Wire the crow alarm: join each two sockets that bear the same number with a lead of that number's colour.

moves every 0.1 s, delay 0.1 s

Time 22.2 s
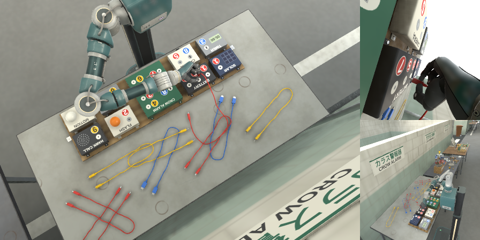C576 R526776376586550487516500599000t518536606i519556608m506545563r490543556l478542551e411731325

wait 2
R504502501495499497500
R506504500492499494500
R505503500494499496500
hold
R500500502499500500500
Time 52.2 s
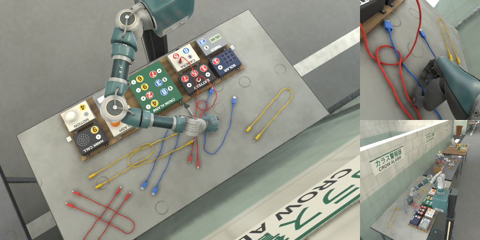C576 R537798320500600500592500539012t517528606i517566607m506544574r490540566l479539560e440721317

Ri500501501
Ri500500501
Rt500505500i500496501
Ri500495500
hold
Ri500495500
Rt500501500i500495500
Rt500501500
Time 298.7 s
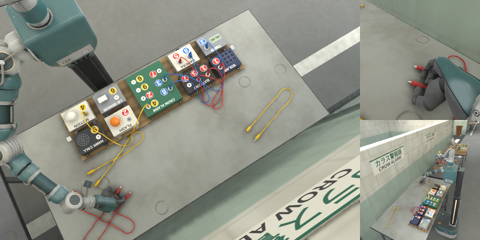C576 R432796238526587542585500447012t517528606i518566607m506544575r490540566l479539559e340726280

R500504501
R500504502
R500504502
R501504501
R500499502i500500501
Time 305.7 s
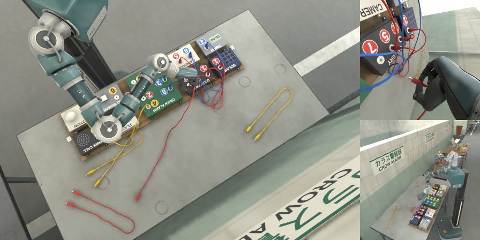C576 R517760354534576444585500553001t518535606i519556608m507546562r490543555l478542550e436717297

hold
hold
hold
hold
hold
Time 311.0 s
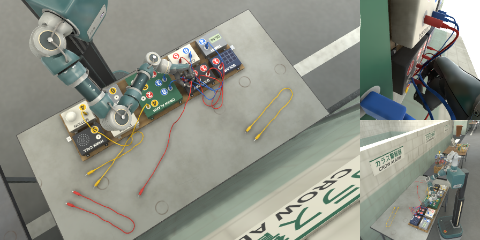C576 R516779366557545431575505566000t517535606i519555609m507545563r490543555l478542550e439730310

Rt502512494i503488493
Rt502514492i503486491
Rt502516491i503485490
Rt503518489i504483488
Rt504522486i505479484l501499501
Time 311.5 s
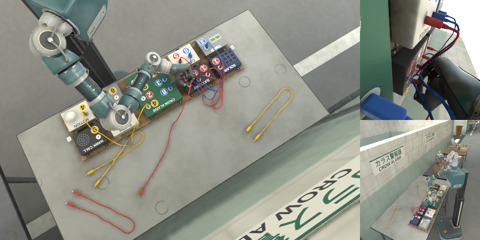C576 R516779366557545431575505566000t517535606i519555609m507545563r490543555l478542550e439731310

R498500501t504525483i505477481
R498501501501500500500i506476481
R498501502502500499500t504526482
R497502502i506476480
R497504501
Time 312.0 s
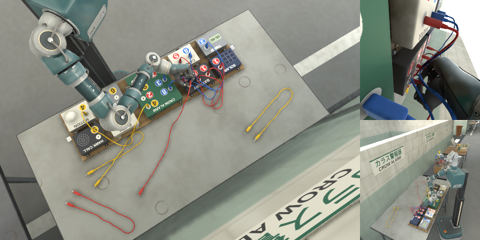C576 R516779366558545432575503566000t517536607i518556609m507545563r490543555l478541551e439731310

R498506501
R497507501500500500500
R497508501
R497509501e501500500
R497510501
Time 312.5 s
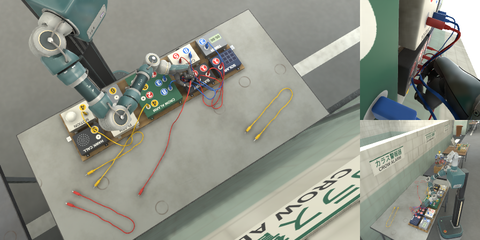C576 R515780366558545432575502566000t516536607i518556609m507545563r490543555l478541551e438732310

R497511501
R496512501
hold
R496510500t508525482i507474479
hold
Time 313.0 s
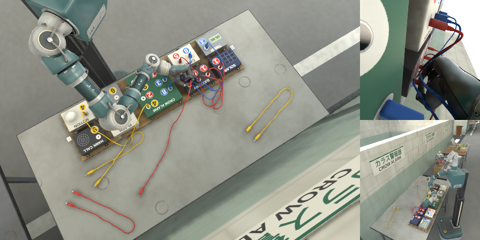C576 R515781366558545432575501566000t513537606i518556610m507545563r490543555l478541551e438732310

hold
hold
hold
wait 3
R497506500500500501500
R497503500
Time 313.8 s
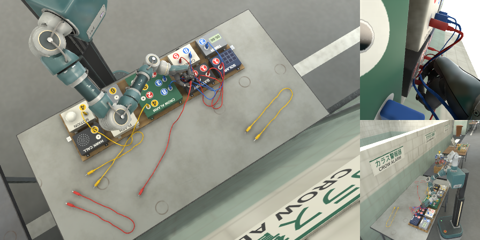C576 R515781366558545432575501566000t513537606i518556610m507545563r490543555l478541551e438732310

R497503500501500501500
R497505500
R497506501501500500500
R497507501
R497508500501500501500
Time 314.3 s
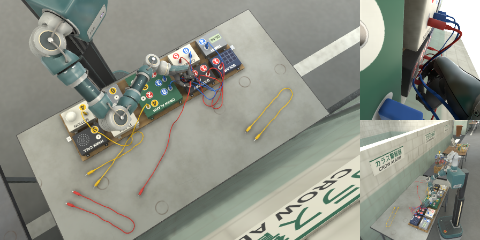C576 R515781366558547433575500566000t513537606i518556610m507545563r490543555l478541551e438732310

R497509500
R496510500501500501500
R496511500501500501500
R496512500
R496513500
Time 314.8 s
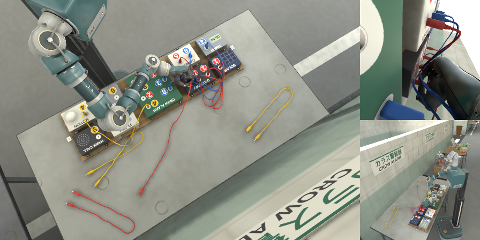C576 R515782366558548435575498566000t512537606i518556610m507545563r490543555l478541551e437732310

R497512500
R497513500
hold
hold
R497510500
R497507500
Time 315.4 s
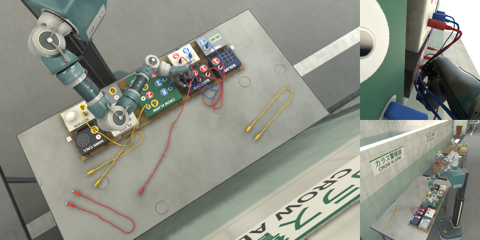C576 R515782366558548435576498565000t512537606i518556610m507545563r490543555l478541551e437732310

R497504499
R497502499r499500500
R497501500t507519488i504481485m500500502r500499502l500500501
Rt505505498i501495494m500498507r500498506l500499503
R497502500t504495501i499506498m500499507r500498509l501498507
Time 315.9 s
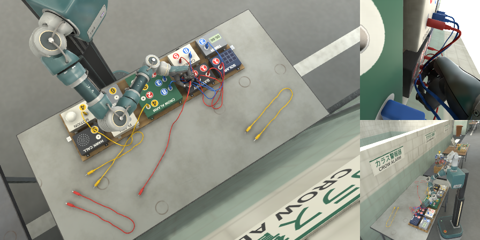C576 R515782366558549435575498566000t513537606i518556610m507545563r490543556l478541551e437732309

Rt504493501i499508498m500500506r500498507
Rt503492502i499507499m500500503r500499505
Rt502494500i499506500m500500502r500500502l500500502
Rm500500502
R499499503t501496499i500504500m500500503r500500501l500500501
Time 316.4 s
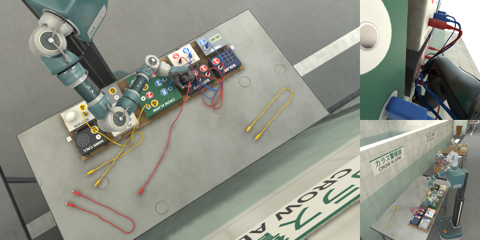C576 R514782366557549434576499565010t518529607i518565607m507543571r490540565l479539558e436732309

R493494509t500497499
R487488515500500500500e502500502
R488476510503499502500t499503499i500498499e503491494
R492467500506499505500t499509498i501492497m500500498r500500498l500500498
R493465487511498510500t500516495i502486494m500500497r500500497
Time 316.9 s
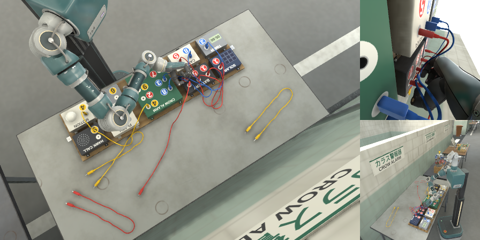C576 R511777370557551436575499566015t519526606i518568607m507543574r490540566l479539559e437731309

R492469482515497514500t501517493i503485493m500500497r500500497l501500497
R494480487511498510500t500494502i499505503m500500502r500500501l500500502
R497493497m500500502l500500502
Rt499488505
Rm500500501r500500501
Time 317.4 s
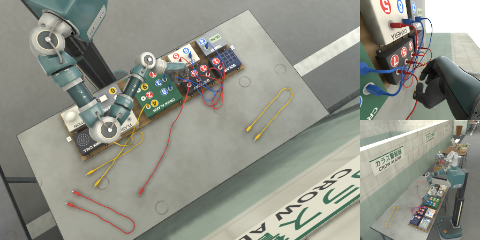C576 R507765364549570448573499568004t518533604i518562606m507543573r490540565l479539559e433720297

hold
hold
R499500500
hold
hold
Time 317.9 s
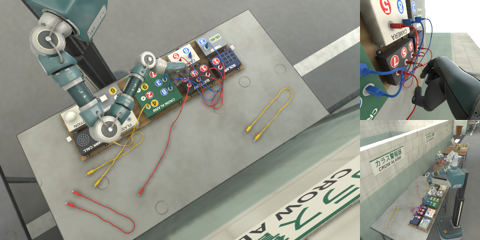C576 R507765364549570448573499568011t518529607i517566608m507543574r490540566l478539559e433720297

R500500501
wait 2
B501497500
B505488500
B510475500
B515464501
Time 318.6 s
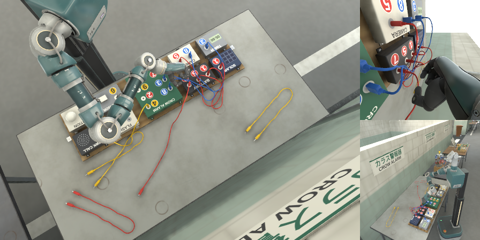C576 R507765362549569448573500568011t518529607i517566608m507543574r490540566l478539559e433720295

B518457501
B519456501
B518459501
B514468501
B509479501
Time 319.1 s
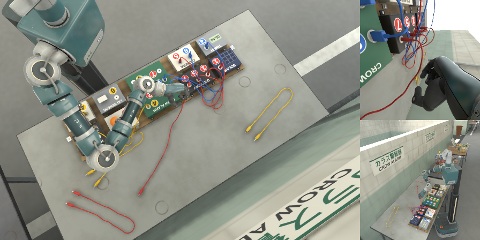C576 R507766336550570448573499568011t518528607i517566608m507543574r490540566l478539559e432720272

hold
hold
hold
hold
hold
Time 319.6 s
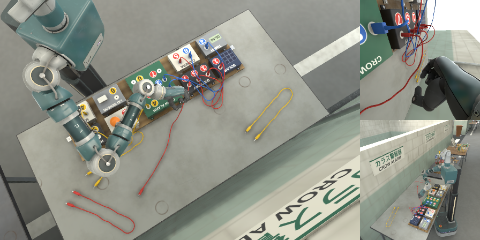C576 R507765335550569448573500569011t518528607i517566608m507543574r490540566l478539559e433721267

hold
hold
hold
hold
R493491485507497508500
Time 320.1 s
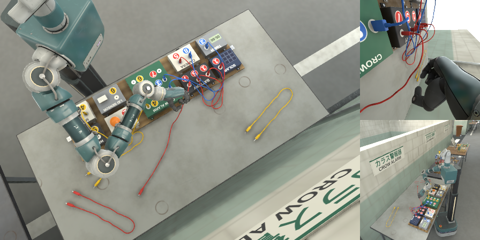C576 R507766334550570448573499569011t518528607i517566608m507543574r490540566l478539559e433720267

R485482468515494516500
R480479459518493518500
R479484461517491518500e461442466
R482488466515491517500
R486491469512492515500
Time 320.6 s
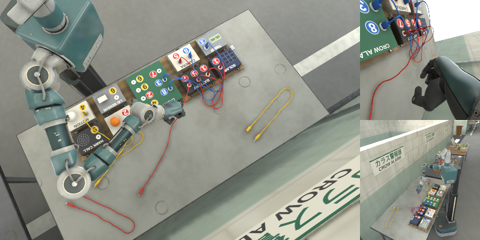C576 R498759317532591473563501578011t518529606i517566608m507543574r490540566l478539559e418701251

R487494470510492513500
R485495468510491513500e476488494
R483497467509489514500
R481499466509487515500
R481501463508484517500
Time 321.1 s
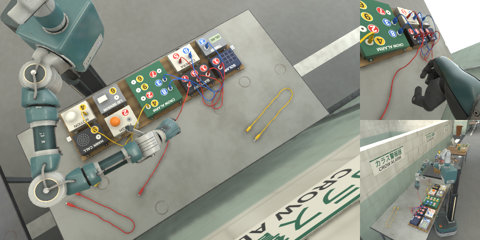C576 R490757300511599493548501588011t518528606i517566608m507543574r490540566l478539559e405688246

R479503460508481518500
R478505459506479517500
R477507458504478516500
R477510459503477516500e526502505
R478512461501476515500
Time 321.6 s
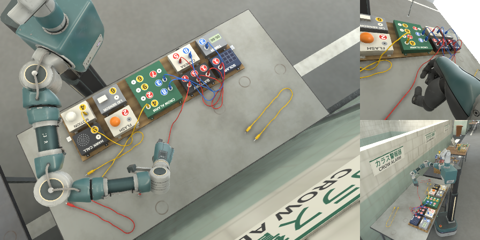C576 R478760277482598503514500599011t518528606i517566608m507543574r490540566l478539559e408691246

R479513462499475513500
R479516464498474512500
R480519465497473511500
R481521468496473510500
R483523471496473508500
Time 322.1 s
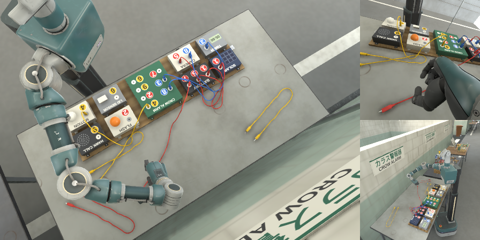C576 R467768256464592489469499595011t518528606i517566608m507543574r490540566l478539559e421694251

R484526473495472506500e520509510
R486528476495472505500e517509510
R488530480496472504500e514511509
R491532486497473503500
R493529491497476502500
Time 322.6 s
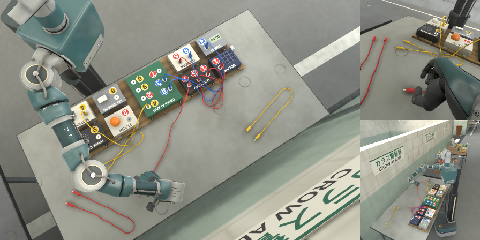C576 R460783242467588466428500569011t518528607i517566608m507543574r490540566l478539559e429699255

R496524496498484501500
R498517499499491500500
R499509500
hold
hold
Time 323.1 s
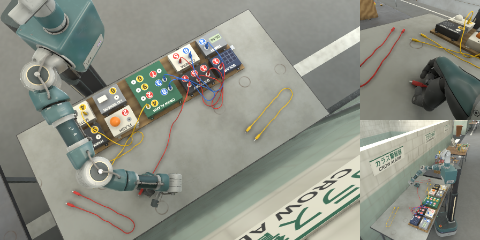C576 R459793239474587458415500552011t518528607i517566608m507543574r490540566l478539559e432704258

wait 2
R500498502
R500498503
hold
R499498502
hold
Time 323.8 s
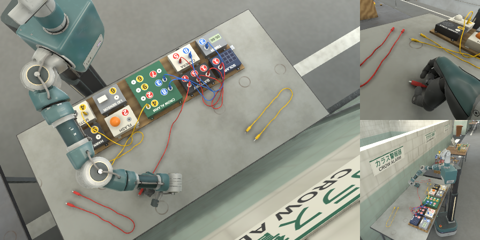C576 R459793240474587458415500552011t518528607i517566608m507543574r490540566l478539559e432704258

hold
R499500501
R498502502499499500500
R497504502
R496504502500499500500
R496504502500498500500
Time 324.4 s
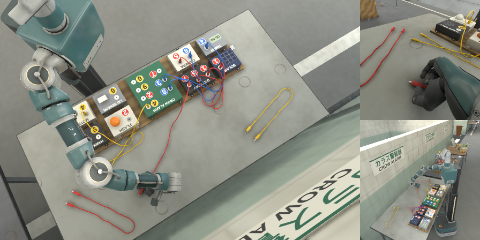C576 R459794240474586457414500552011t518528606i517566608m507543574r490540566l478539559e431704258

R496504502
R498504502
R499504501
R500504501
R500504501
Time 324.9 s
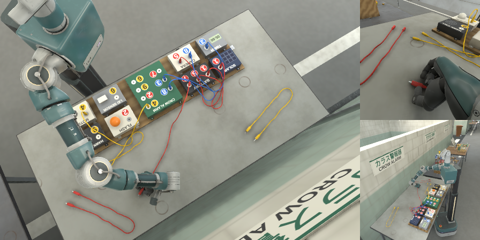C576 R458796240475586456413500550011t518528607i517566608m507543574r490540566l478539559e431705258

R500504502
R499503502
R499503501
R499504501
R500504502
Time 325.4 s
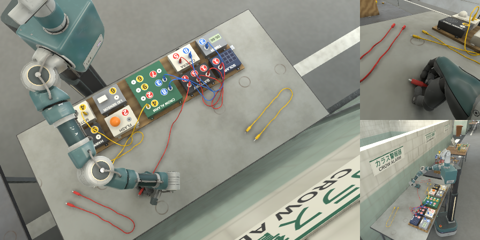C576 R458799240475586456413500550011t518528607i517566608m507543574r490540566l478539559e432707259

R499499501
hold
R499499501
hold
hold
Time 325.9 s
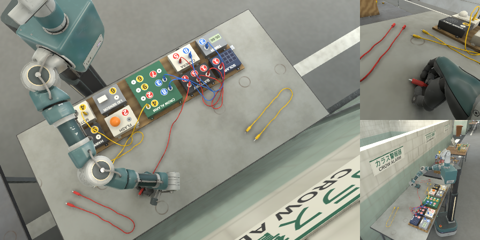C576 R458799240475587457413500550011t518529606i518566607m507543574r490540566l478539559e432707259

hold
Rt500504500i501496500
Rt500505500
Ri501495500
Ri500495500
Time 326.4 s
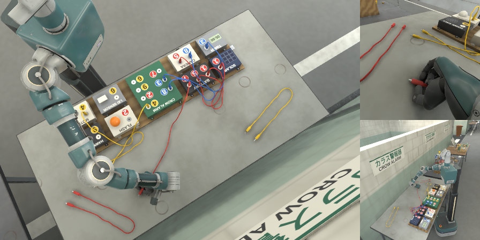C576 R458799240475587457413500550006t518532606i518562608m507543574r490540566l478539559e432707259

Ri500495500
Rt500501500i500495500
Rt500502500i501495500
Rt500503498i501496498m500500499
Rt501510495i502491495m500500497r500500497l501500498
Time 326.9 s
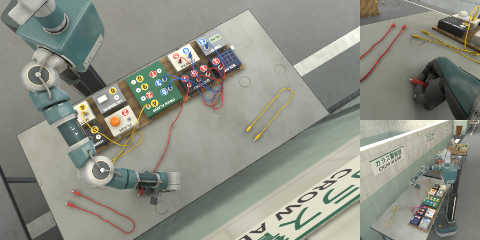C576 R458799240475587457413500550001t518534607i519557608m507543574r490540566l478539559e432707259

Rt502515491i503486491
Rt502515492m500500497r500500497l501500497
Rt502515492i503486491m500500497r500500497
R499498502t501512494i502488493m500500497r500500497l500500498
R499496502t500507497i501492496m500500497r500500497l500500498
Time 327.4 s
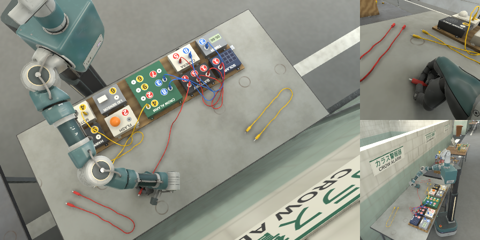C576 R458799240475587457413500550000t518535606i519556608m507543570r490540562l479539556e432707259

R500492501m500500497r500500497l500500498
R500485502t501507496m500500497l500501498
R500475504500502500500m500500497r500501497l500501498
R501464509501506499500
R504459517502510498500m500501498l500501498
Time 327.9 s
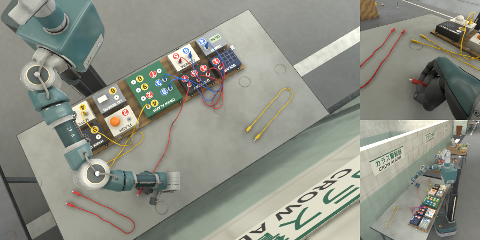C576 R458791241474587457414500552000t518535606i519556608m507543565r490540558l479540553e430703257

R506458525503513498500t501509496i502491495r499501499e490480491
R507461532504514497500t501511495i502490494e494482493
R508466538505513496500t502513494i503488493m500501499r499501499l500501499
R509472542506513495500t502514492i503487491r500502499
R510476544506513494500t502516491i503485490
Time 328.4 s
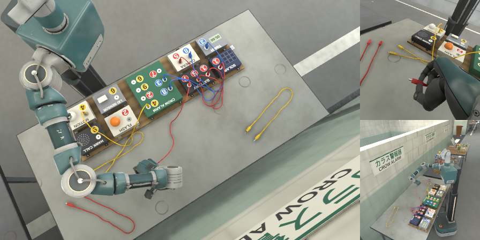C576 R461770257471591470428501570000t518535606i518556608m507545563r490542556l478542551e424693252

R511479545506512492500
R510482546507511491500e491494496
R510485548508510490500
R511487549508510489500
R511490549508510488500
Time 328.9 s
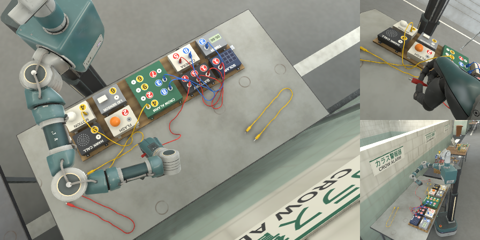C576 R467760282482597487444501583000t518536606i519556608m507545563r490543556l478542551e419690249

R511492549508509486500
R511495549508508485500e492502498
R511497550508507484500e492503498
R511499550509507482500e493505499
R511501550509507481500
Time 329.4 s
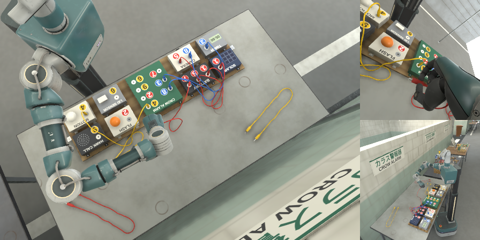C576 R473757308506600502457501590000t518536606i519556608m507545563r490543556l478542551e416692248

R511503550508506480500
R511506550508505478500
R511509550508505476500
R510512549508504475500
R508512542507503478500e502519506
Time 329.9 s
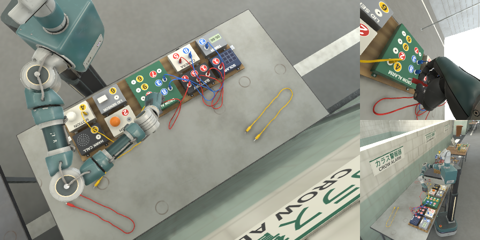C576 R480759334544589514468501595000t518536606i519556608m507545563r490543556l478542551e414698249

R504507525505501487500
hold
Rt503515491
Rt502511494i501489493m500500499
Rt502507497i501493496
